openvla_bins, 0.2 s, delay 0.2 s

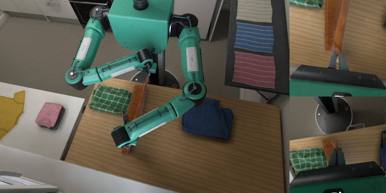R 22 -142 1157, 9 30 95, 97 18 -15, 3. L -78 229 987, 11 27 96, 97 18 -16, 8. Base. Camera 1984, -9 -43 -90

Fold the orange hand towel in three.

142 136 137 129 124 129 0 143 136 138 129 125 129 21 128 128 128
